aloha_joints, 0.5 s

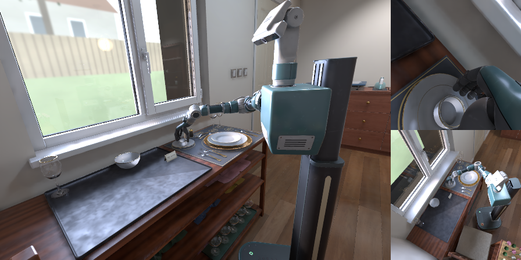R joints 36 72 -40 96 52 -58 41, 559 -429 805, 0 0 -100, 96 -29 0, 65, tips 15 7 125, 21 87 125, 4 86 126, -12 87 122, -28 89 109. Torso joints 604. Base. Camera 223 689 1245, 20 -93 -31, -98 -19 -7
[0.623, 1.255, -0.703, 1.670, 0.900, -1.018, 0.709, 0.68, 0.015, 0.007, 0.125, 0.021, 0.087, 0.125, 0.004, 0.086, 0.126, -0.012, 0.087, 0.122, -0.028, 0.089, 0.109, 0.604, 0.000, 0.000, 0.000]

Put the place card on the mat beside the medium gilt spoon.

[0.681, 1.277, -0.670, 1.701, 0.954, -1.104, 0.677, 0.67, 0.015, 0.007, 0.125, 0.021, 0.087, 0.125, 0.004, 0.087, 0.126, -0.012, 0.087, 0.122, -0.028, 0.089, 0.109, 0.603, 0.000, 0.000, 0.000]
